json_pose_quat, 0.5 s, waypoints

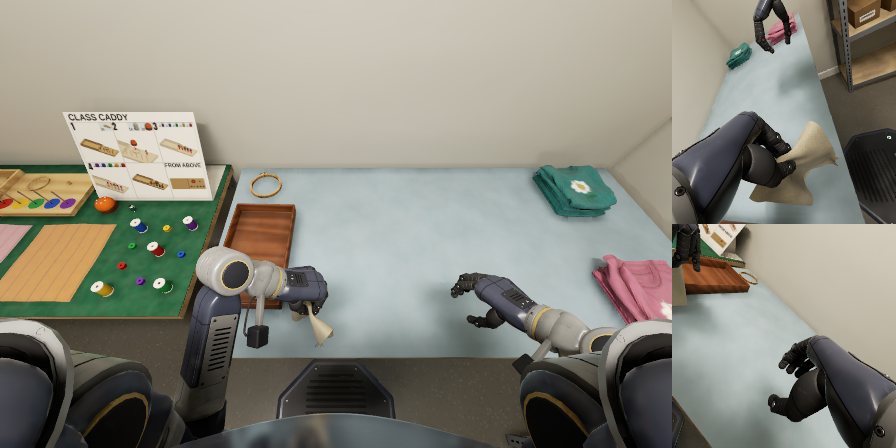R 265 -279 192, 13 16 -98, 92 35 17, 41, tips 15 19 124, 21 74 125, 4 75 125, -12 75 122, -28 77 109. L 263 52 173, -11 -2 -99, -32 95 1, 0, tips 15 -35 124, 22 -49 125, 4 -49 125, -12 -47 122, -27 -88 110. Base. Head 0 55. Camera 103 -1 731, 57 0 -82, 0 -100 0
{"right": {"position": [0.265, -0.279, 0.192], "rotation": [0.008, 0.562, 0.821, 0.101], "gripper": 0.041, "thumb": [0.015, 0.019, 0.124], "index": [0.021, 0.074, 0.125], "middle": [0.004, 0.075, 0.125], "ring": [-0.012, 0.075, 0.122], "little": [-0.028, 0.077, 0.109]}, "left": {"position": [0.263, 0.052, 0.173], "rotation": [0.054, 0.160, -0.986, 0.003], "gripper": 0.000, "thumb": [0.015, -0.035, 0.124], "index": [0.022, -0.049, 0.125], "middle": [0.004, -0.049, 0.125], "ring": [-0.012, -0.047, 0.122], "little": [-0.027, -0.088, 0.110]}, "base": [0.000, 0.000, 0.000], "head": [0.001, 0.960]}

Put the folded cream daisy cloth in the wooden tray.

{"right": {"rotation": [0.007, 0.562, 0.821, 0.100], "thumb": [0.015, 0.018, 0.124], "index": [0.020, 0.075, 0.125], "ring": [-0.013, 0.074, 0.121], "little": [-0.028, 0.076, 0.109]}, "left": {"position": [0.256, 0.171, 0.190], "rotation": [0.063, 0.439, -0.896, -0.004], "thumb": [0.019, -0.067, 0.109], "index": [0.019, -0.030, 0.116], "middle": [0.005, -0.041, 0.121], "little": [-0.027, -0.089, 0.110]}}
